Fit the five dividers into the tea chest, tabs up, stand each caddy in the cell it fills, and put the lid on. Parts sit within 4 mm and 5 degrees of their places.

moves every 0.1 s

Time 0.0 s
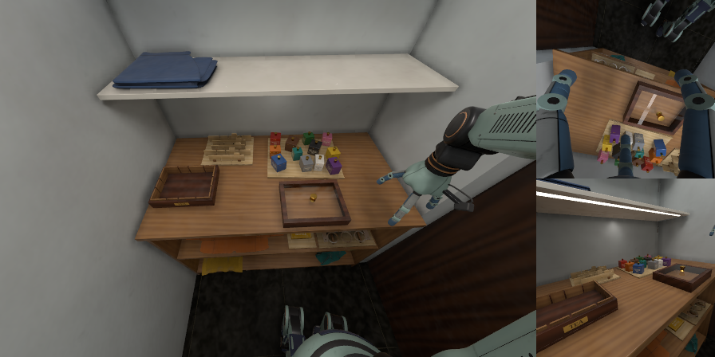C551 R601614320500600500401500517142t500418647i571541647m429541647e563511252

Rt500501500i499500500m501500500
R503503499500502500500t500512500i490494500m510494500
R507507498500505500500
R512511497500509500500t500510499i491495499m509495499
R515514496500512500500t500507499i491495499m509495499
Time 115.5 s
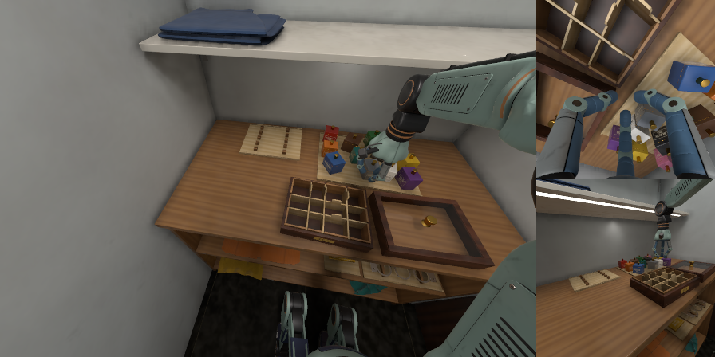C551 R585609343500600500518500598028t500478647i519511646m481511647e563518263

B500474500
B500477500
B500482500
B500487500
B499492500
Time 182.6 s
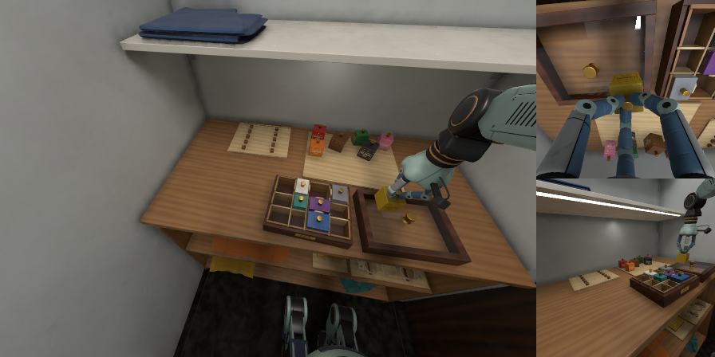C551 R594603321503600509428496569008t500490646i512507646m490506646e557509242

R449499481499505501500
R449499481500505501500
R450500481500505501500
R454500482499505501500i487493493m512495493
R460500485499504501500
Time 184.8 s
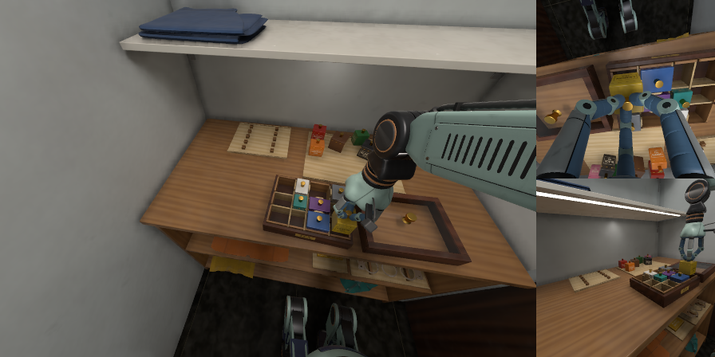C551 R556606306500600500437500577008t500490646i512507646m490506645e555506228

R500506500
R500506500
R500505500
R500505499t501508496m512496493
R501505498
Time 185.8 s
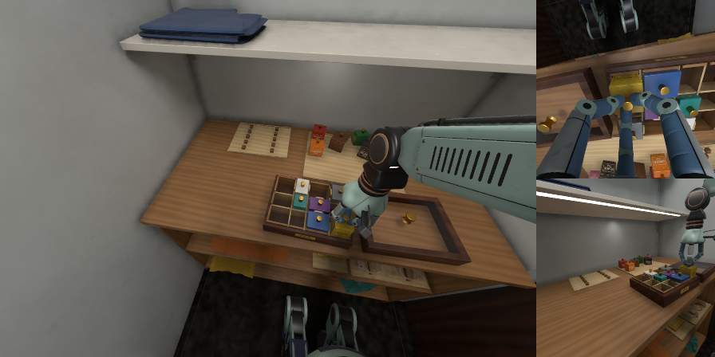C551 R556612306500600500437500577008t500490646i512507646m490507645e555506230

R500505500
R500505500
R500506500
R500506500
R500505500
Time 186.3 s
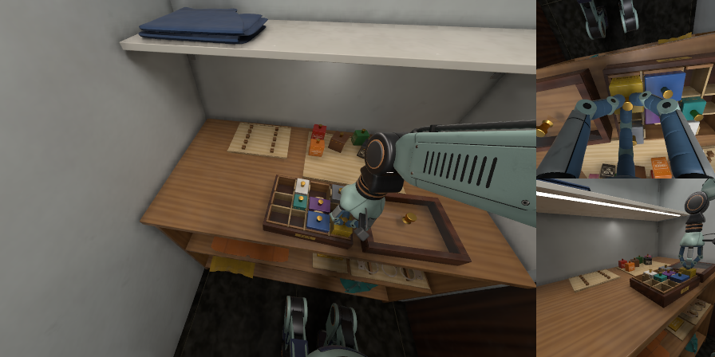C551 R556615306500600500437500577008t500490646i512507646m490507645e555506232

R500505500
R500505500
R500505500
R500505500
R500505500
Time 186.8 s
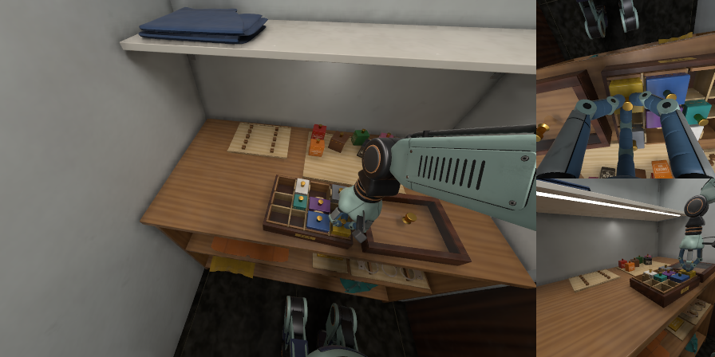C551 R556618306500600500437500577008t500490646i512507646m490507645e555507233

R500505500
R500505500
R500505500
R500504500
hold
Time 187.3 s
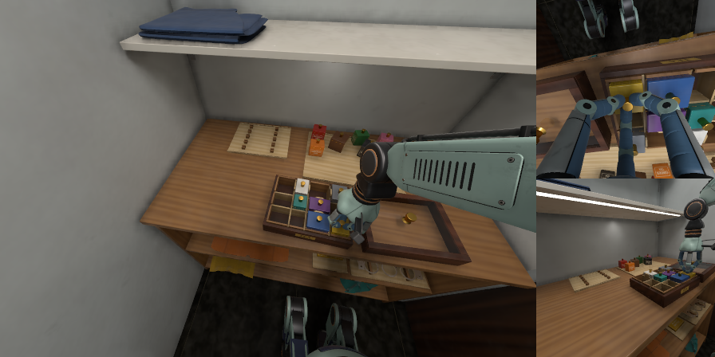C551 R556620306500600500437500577008t500491646i512507646m490507645e555507235

R500500500t501507497
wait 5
R500500499t501504498i492495496m507497496
Rt500501500i498499500m501499500
Rt500498500i502501500m499501500
R500500500t500496500i503502500m497502500
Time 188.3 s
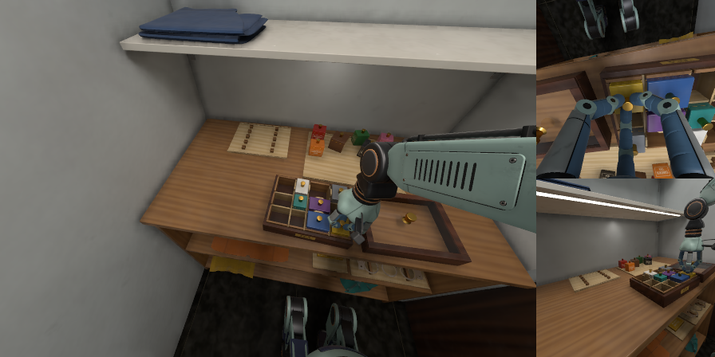C551 R556620306500600500437500577011t500489646i513508646m488508646e555507235

Rt500490500i507504500m493504500
Rt500485500i511506500m489506500
Ri508504500m492504500
Rt500491501m496502501
R500496501t500499501i501501501
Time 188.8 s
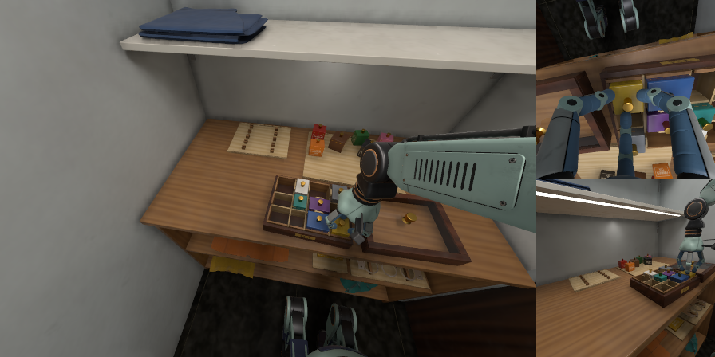C551 R556620306500600500437500577036t500473646i523513646m479513646e555507235

R500487502i499500501
R500482510501500499500t500504499i496498499m504497499
R499486525503500498500t500501500i498499500m500499500
R499493539505501498500
R499497549506501498500
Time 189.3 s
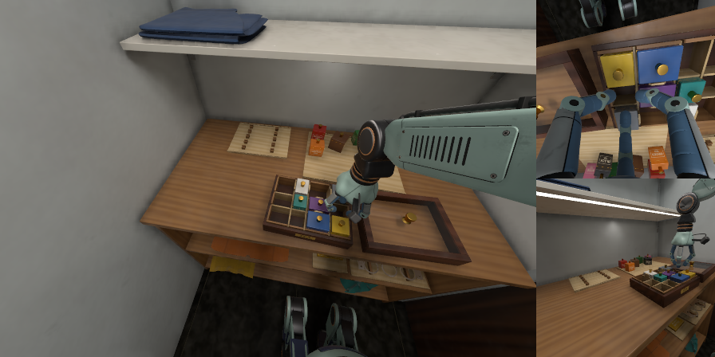C551 R556614316503600504437499578032t500475647i521512646m480512646e555508238

R500499554506501498500m499501500
R500500555507501497500
R500500556507502497500
R499500556508502498500
R499501556508501498500
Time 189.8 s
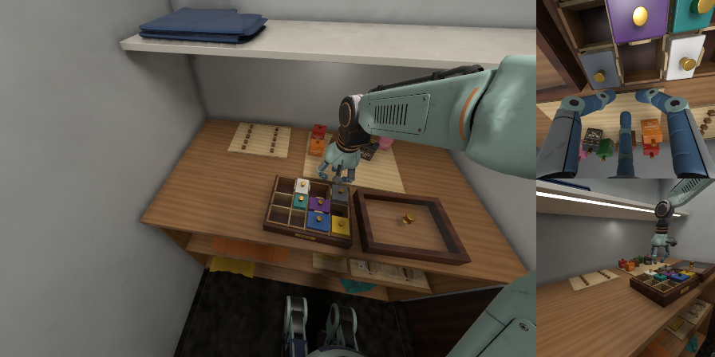C551 R557614349508598516439492579033t500475647i521513647m479512647e555514258

R499500556508501497500
R500500556507501497500
R500500556508501497500
R500500555508501498500
R499500553508501498500
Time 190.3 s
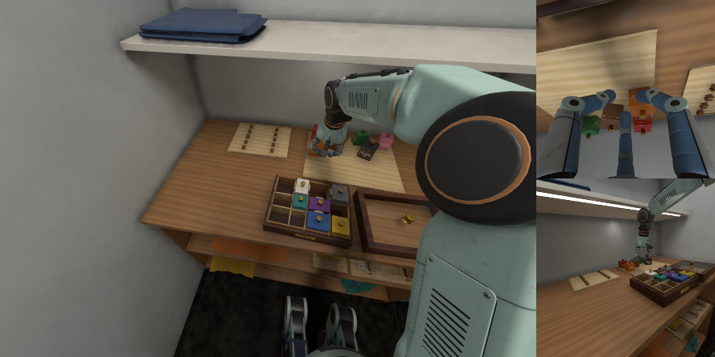C551 R557614379513595528440485579033t500475647i521513647m479512647e553526277

R499500548507501498500
R499500541506501498500
R500500533505501498500
R500500523
R500500515503500499500
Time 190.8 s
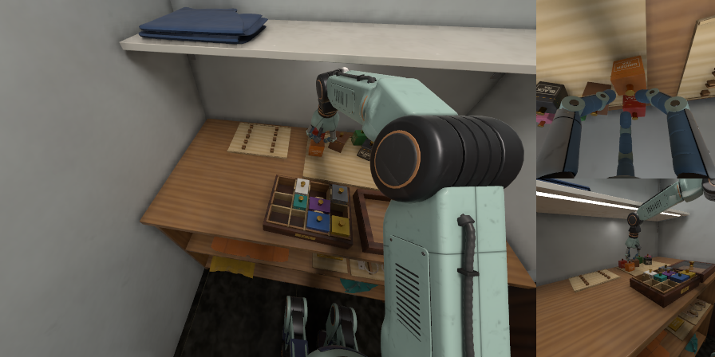C551 R557614397516593534441482578033t500475647i521513647m479512647e551539290

R500500507502500500500
hold
hold
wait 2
R499501499t500506500i496497500m504498500
R498502499499500500500
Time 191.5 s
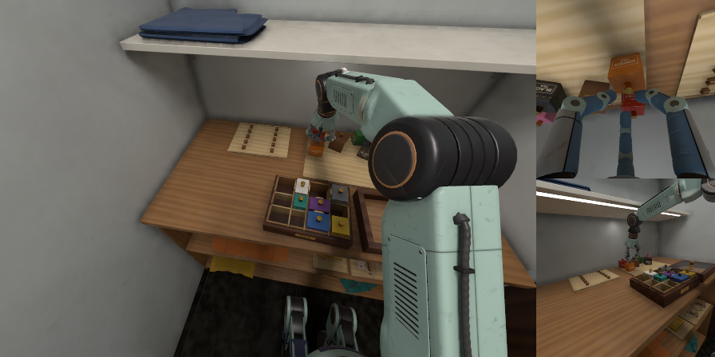C551 R557614398516592536441480578032t500476647i521512647m479512647e551539290

R498504500496500501500t500506500i496497500m504497500
R498507501494500503500t500506500i495497500m504497500
R499511501491500504500t500506500m504497500
R500512501489500505500t500506500i495497500m505498500
R500511501491500504500t500506500i495497500m505498500
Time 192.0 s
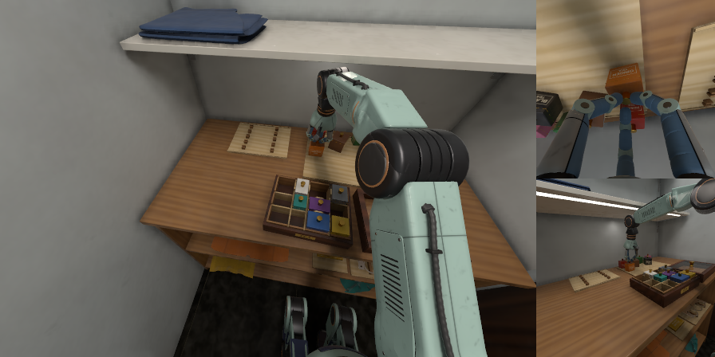C551 R556619398510597521442488580014t500487647i513508647m486508647e552548297

R500508501493500503500t500504500i495497500m505498500
Rt500503499i497499499m503498499
R500502500t500506496i492496495m508495495
Rt500510494i488494492m513492492
R500500499t500508496i490495494m511494494
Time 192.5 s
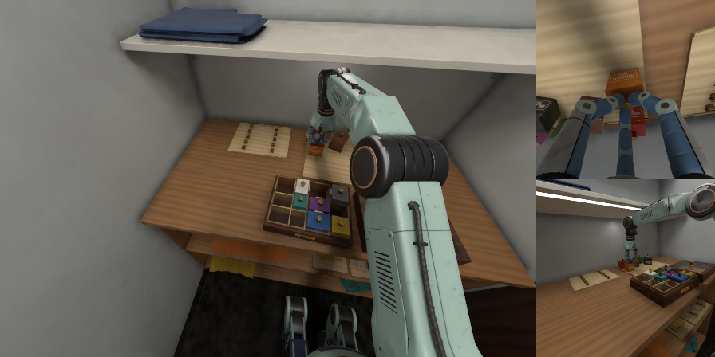C551 R556620398508598517442491581009t500490646i512506646m487507647e552554300

R499495493502500500500
R498491484504500500500
R496491472m511494494
R495493462501500500500t500508496i489495494m513493493
R493494453t500509495i487494493m514493492
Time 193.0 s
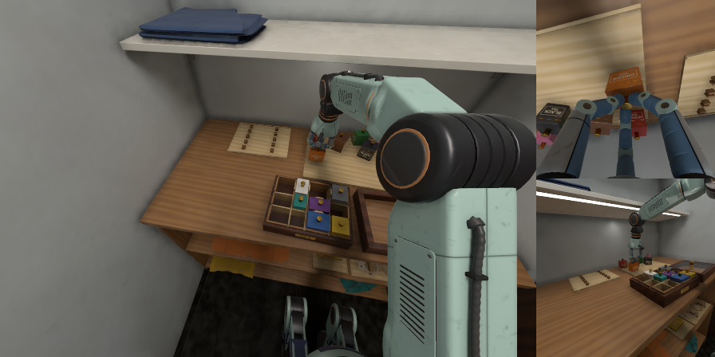C551 R554617385509597521442487580009t500490646i512506646m487507647e552537288

R492493447498500500500t500510495m514492492
R492493444497500500500
R493492445497500500500i486494493
R493481450497500500500
R492470457
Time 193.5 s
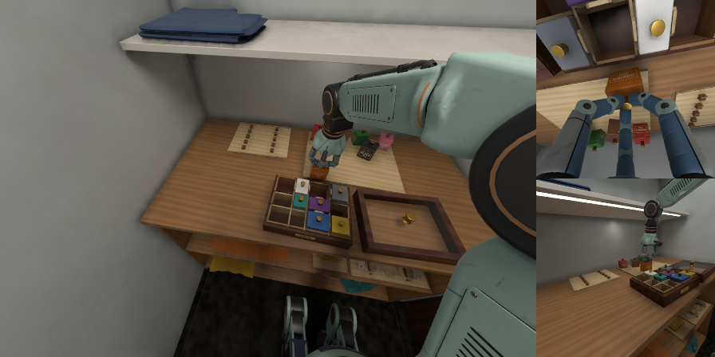C551 R549609356509598519442490581009t500490646i511506646m487507646e552518266

R486466461
R477470465498501501500
R465482469498502500500
R455494472499502500500
R452500475499502500500
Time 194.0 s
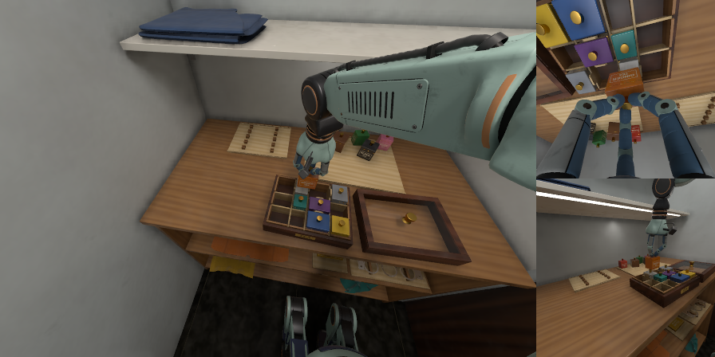C551 R535600340509598518443490582009t500490646i511506646m487507646e552511249

R454502477499503501500i486495492m515493491
R460504480
R469506484499501500500
R481508490499501500500
R491509496
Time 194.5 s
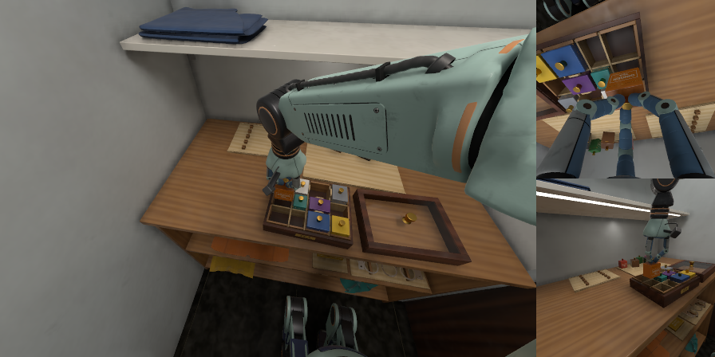C551 R516603331510598517447491584009t500490646i511507646m487507646e550510248

R497506499
R498503499500500501500
hold
R500500500
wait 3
R501501500
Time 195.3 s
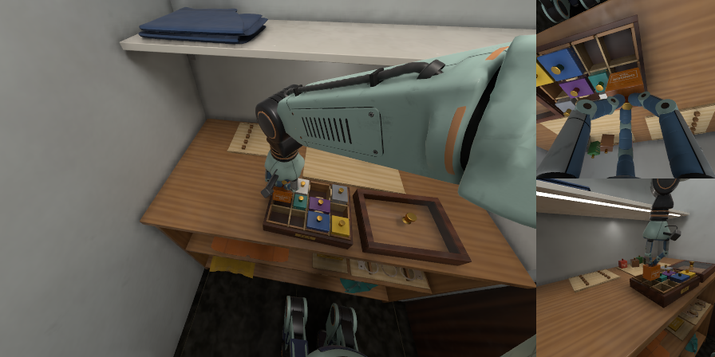C551 R515604331509598517447490584009t500490646i511507646m487507646e549511249

R503502499
R503503499
R502504499
R501505500
R500506500
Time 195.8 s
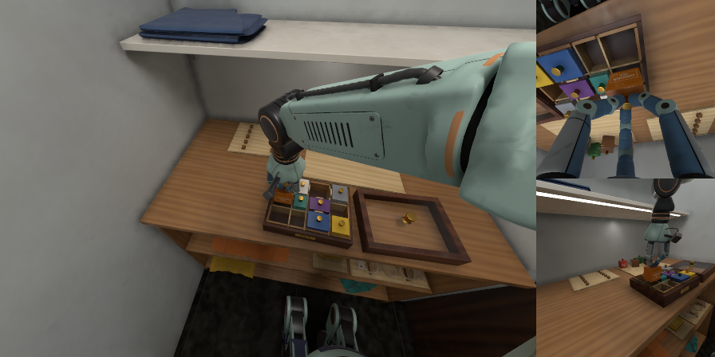C551 R516606330509598517447490584009t500490646i511507646m487507646e549511249

R500506500
R500505500
R499505500
R498505500
R498504500
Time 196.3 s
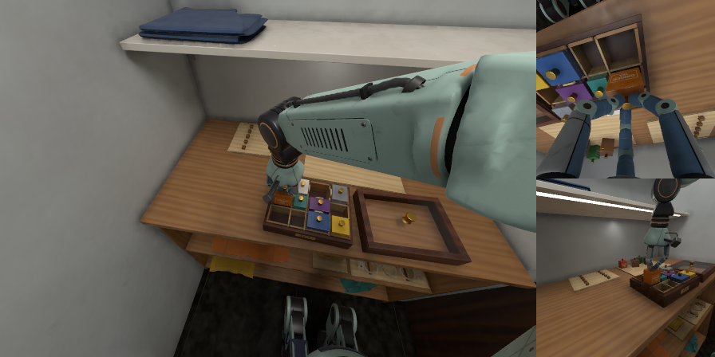C551 R516609330509598517447491584009t500490646i511507646m487507646e549511250

R499504500
R500505500
R500506500
R500505500
R501505500
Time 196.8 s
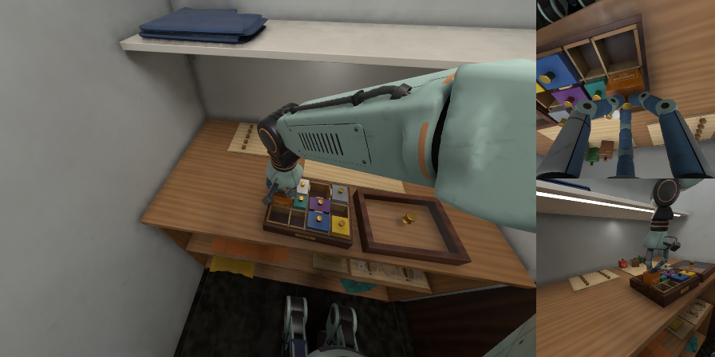C551 R515612330509598517447491584009t500490646i511507646m487507646e548512251

R501505500t499508496i486496493m515494492
R500505500
R500505500
R500506500
R500505500
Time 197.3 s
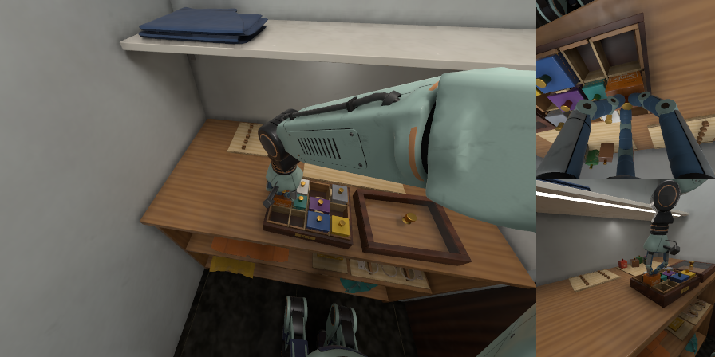C551 R515615330509598517447491584009t500490646i511507646m488508646e547512253

R500505500
R500505500
R500505500
R500505500
R500505500
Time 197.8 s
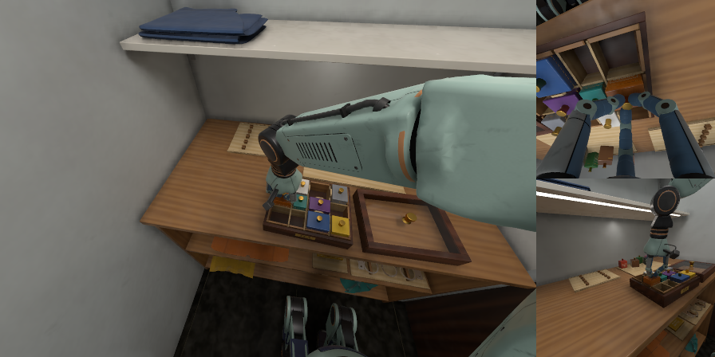C551 R515618330509598517447491584009t500490646i511507646m488508646e547513254

R500506500
R500506500
R500504500
hold
R499501500
hold
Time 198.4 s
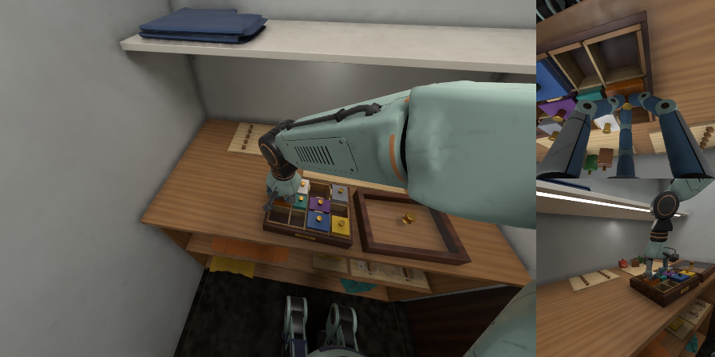C551 R515620330509598517447491584009t500490646i511507646m487508646e546513255

hold
R500500500
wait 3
Rt499505497i490497495m511495494
Rt500502500i497499499m503498499
Rt500499500i501501500m499501500
Rt500496500i503502500m497502500
Rt500493500i504503500m496502500
Rt500480500i516509500m484509500
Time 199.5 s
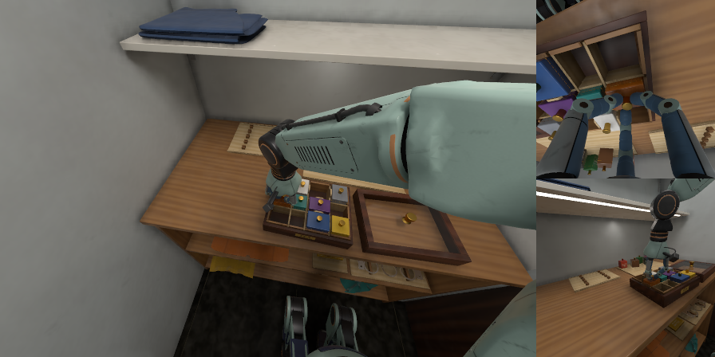C551 R515620330509598517447490584018t500485646i515509646m483510647e546513255

Rt500465499i530517499m476514500
Rt500456497i539522497m472516500
Rt500462496i538521495m482511500
Rt500487500i520511498
Rt500503502i499499501
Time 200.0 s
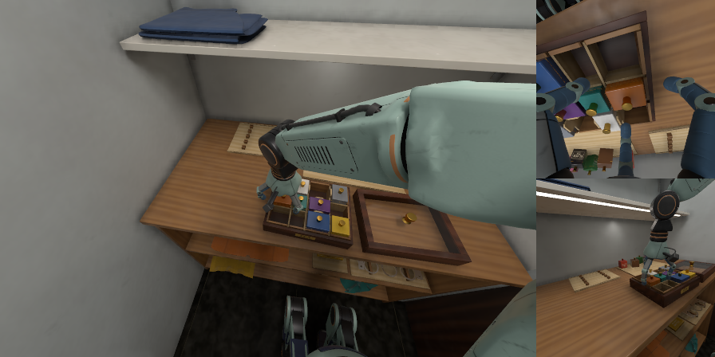C551 R515620330509598517447491584103t500438643i557533643m456526647e546513255

Rt500509503i490494503
Ri490494503
Rt500503501
hold
hold
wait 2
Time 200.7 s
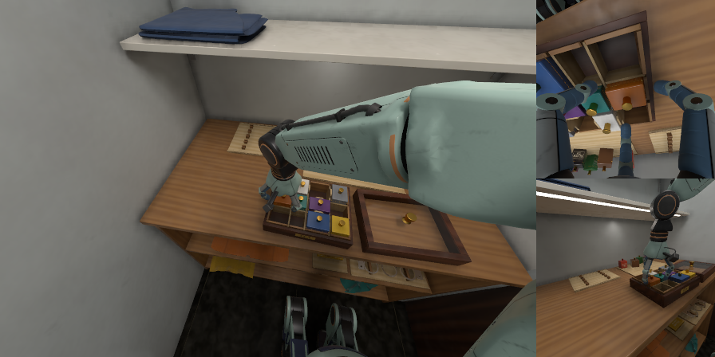C551 R515620330509598517447491584089t500447647i546526647m455526647e546513255

R500498500
R500489500
R503480502
R514479509501501499500
R527484518502501499500
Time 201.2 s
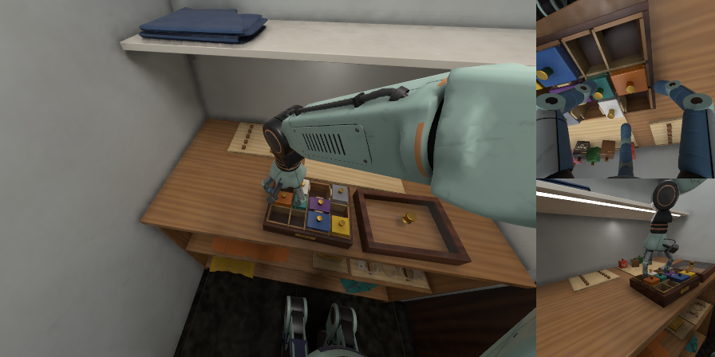C551 R519613333510598518447490584089t500447647i546526647m455526647e548512252

R537492526503502498500
R544497530504503497500
R545500531504503497500
R545500531504502497500
R546500531504502496500
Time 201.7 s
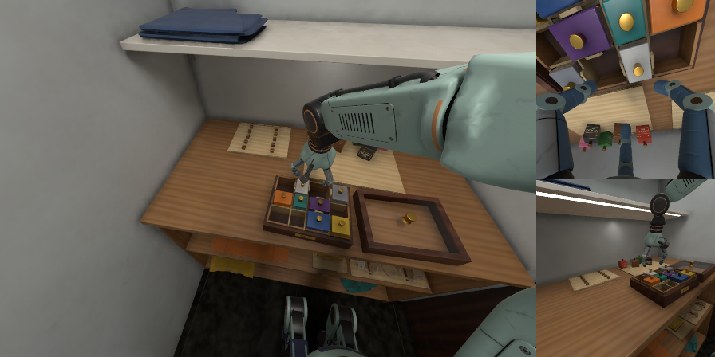C551 R543611349514596523450487586089t500447647i546526647m455527647e551513256

R546501532504503496500
R546501532505503497500
R546500532505502497500
R546500531505502497500
R545500532505503497500
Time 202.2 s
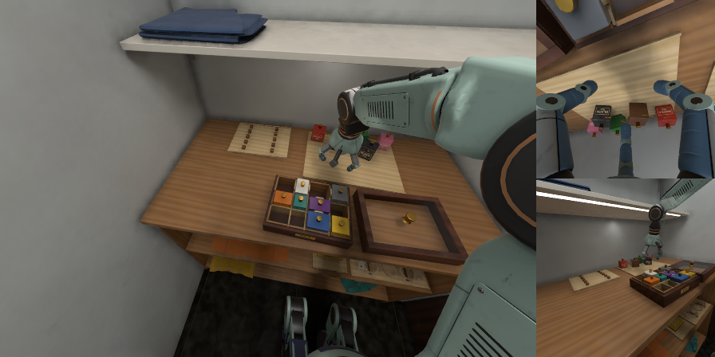C551 R569611366520593530453483587089t500447647i546526647m455527647e555518266

R546500532505503496500
R546501532504503496500
R546501532504502497500
R545501532505502497500
R544500530505502497500
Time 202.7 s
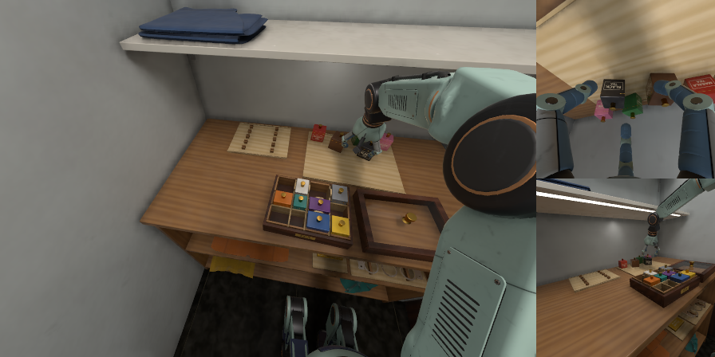C551 R594611383527590535456479587089t500447647i546526647m455527647e562527277

R541500528505502497500
R534501524504502498500
R528501520503502498500
R520500515503501498500
R513500509
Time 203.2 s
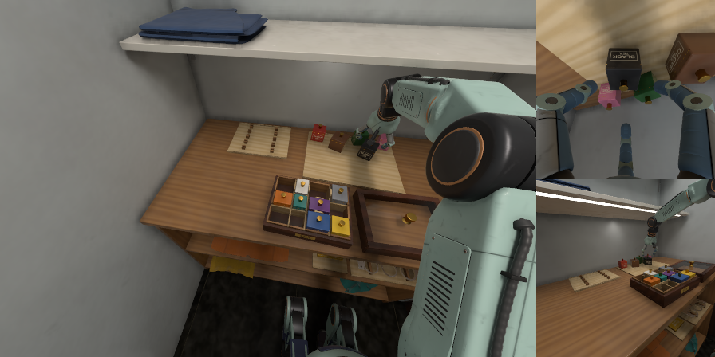C551 R610611393530587539458475587089t500447647i546526647m455527647e568537286

R506500504
hold
R500500500
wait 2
R500502500t500499500i499500500m500499500
R502509502t500503500i497498500m503498500
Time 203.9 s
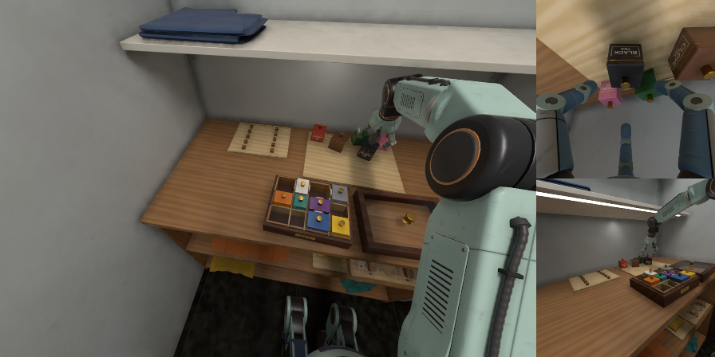C551 R611611394531587540458475587089t500447647i546526647m455526647e569538287

R504516504
R505520505t500500499i499500500m500500499
R504520505t500505499i493496499m507496499
R503519504t500501500i499500500m501499500
R503514504t500507500i492496499m508495499
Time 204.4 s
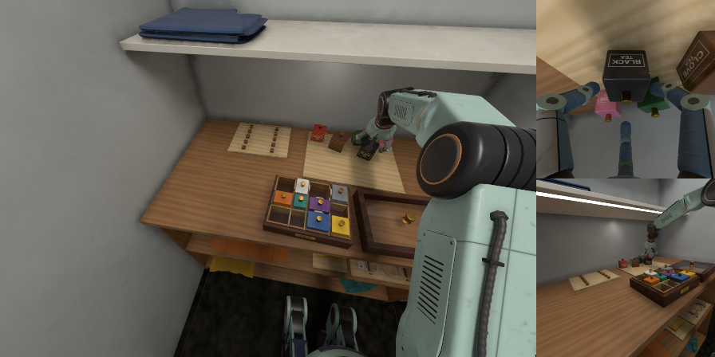C551 R613621396531587539458475587078t500451646i540523646m460523646e571543291

R502508502t500500501i502501500m498501500
hold
hold
Rt500499500
Rt500512499i492495500
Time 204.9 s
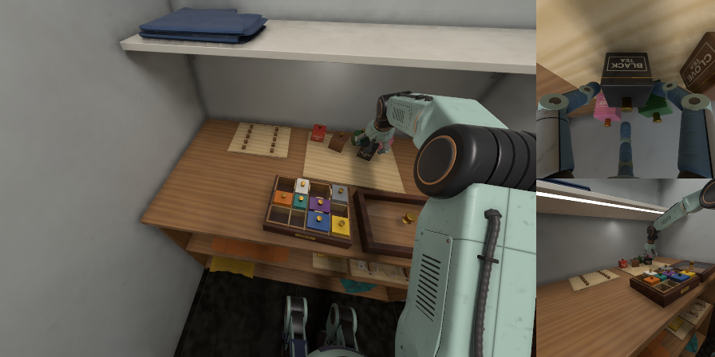C551 R613623397531587539458475587080t500452647i542524646m459524646e571544292

Ri492495500
Ri492496500
Rt500506500i493496500
Rt500508500i493495500
Rt500511500
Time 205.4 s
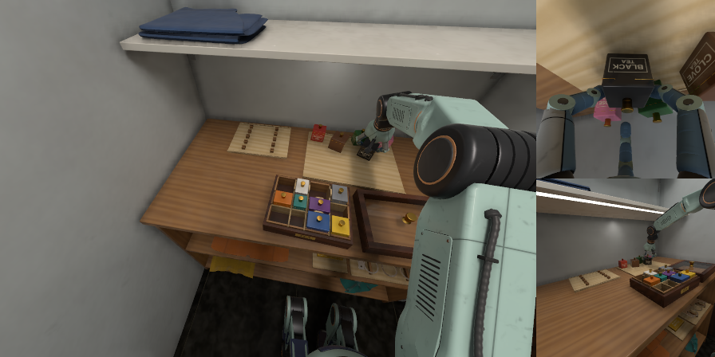C551 R613623397531587540458475587069t500463647i535523647m459524646e571544291

Rt500512499
Rt500512497
Rt500511496
hold
hold
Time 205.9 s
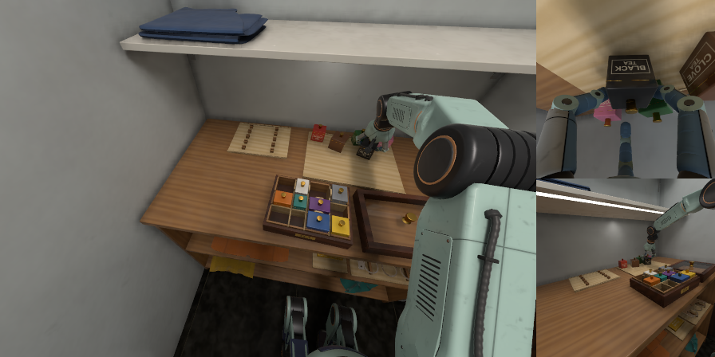C551 R613623397531587540458475587067t500468646i537526648m459524646e571544291

hold
R498497495
R497494489
R495494479
R494497470
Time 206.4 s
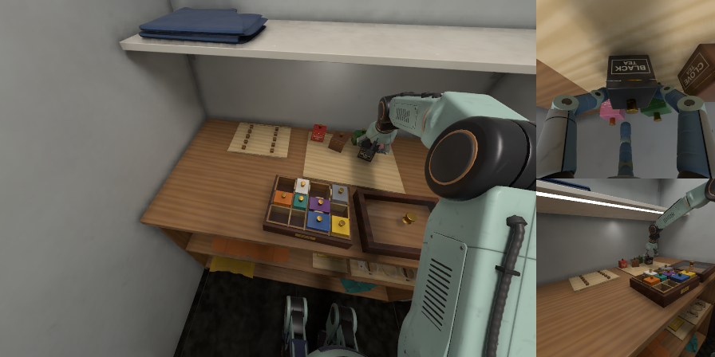C551 R612621390531586540458475587068t500468646i537526648m459524646e570539288

R493499463
R492500460
R492500463
R494500469
R496501478
